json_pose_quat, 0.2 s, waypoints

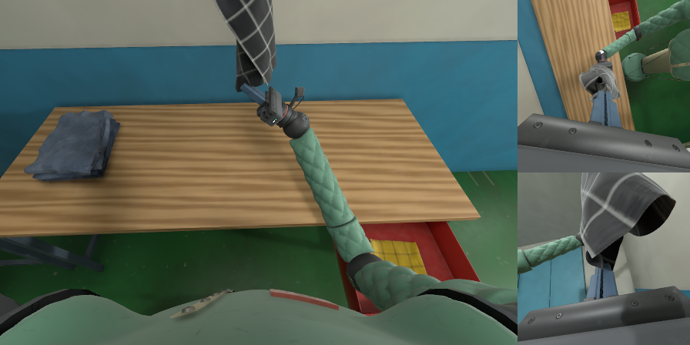R 672 35 1230, 1 75 66, 100 -1 0, 2. L 714 53 1619, -10 -25 -96, -91 41 -1, 2. Base. Head 0 54. Camera 137 1 1584, 58 0 -82, 0 -100 0
{"right": {"position": [0.672, 0.035, 1.230], "rotation": [0.641, -0.292, -0.291, -0.648], "gripper": 0.002}, "left": {"position": [0.714, 0.053, 1.619], "rotation": [0.113, 0.540, -0.830, 0.078], "gripper": 0.002}, "base": [0.000, 0.000, 0.000], "head": [-0.001, 0.949]}

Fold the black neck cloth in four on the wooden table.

{"right": {"position": [0.672, 0.026, 1.232], "rotation": [0.625, -0.326, -0.324, -0.632], "gripper": 0.000}, "left": {"position": [0.717, 0.077, 1.611], "rotation": [0.124, 0.549, -0.822, 0.088], "gripper": 0.000}, "head": [-0.001, 0.948]}
